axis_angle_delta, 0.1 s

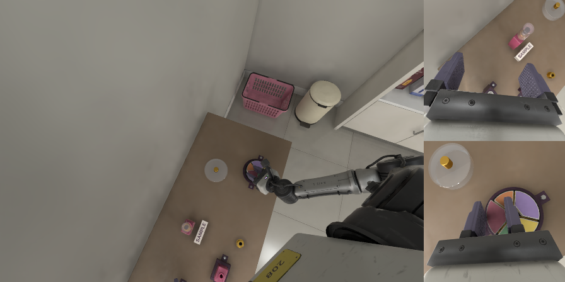R 237 -294 62, 75 8 -65, 10 -99 0, 33. L 147 207 217, 68 -30 -67, -40 -91 0, 94. Base. Head -39 69. Camera 203 -35 933, 28 -23 -93, -63 -78 0

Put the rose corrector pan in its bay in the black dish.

right position: -0.1 -0.1 -0.7; gripper: 2.8
left position: 0.0 0.0 0.0
base: 0.0 0.0 0.0
head: 0.1 0.0
